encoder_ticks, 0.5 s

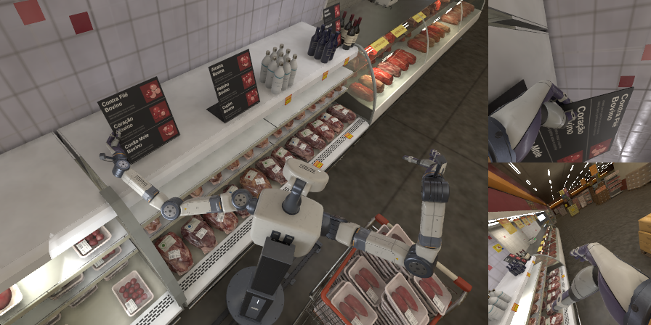R joints 45 120 33 97 106 -90 97, 258 -410 493, 82 42 -38, 49 -87 10, 96, tips 15 -12 123, 21 106 124, 4 106 125, -13 107 122, -28 104 102. L joints 127 117 -79 53 118 -39 64, 202 950 192, 90 9 43, -10 -91 40, 0, tips 15 -40 124, 21 -53 126, 4 -52 125, -12 -49 122, -28 -50 109. Torso joints 932. Base. Camera -631 98 1235, 63 13 -77, 29 -95 8
2561,3419,2425,3155,3251,1023,3155,96,15,-12,123,21,106,124,4,106,125,-13,107,122,-28,104,102,3497,3383,1145,2651,3393,1609,2776,0,15,-40,124,21,-53,126,4,-52,125,-12,-49,122,-28,-50,109,932,0,0,2048

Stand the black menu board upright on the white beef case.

2562,3417,2424,3155,3249,1023,3154,96,15,-12,123,21,106,124,4,106,125,-13,107,122,-28,104,102,3497,3393,1136,2662,3393,1619,2794,0,17,-72,108,19,-31,115,4,-48,123,-11,-42,119,-26,-48,108,932,0,0,2048
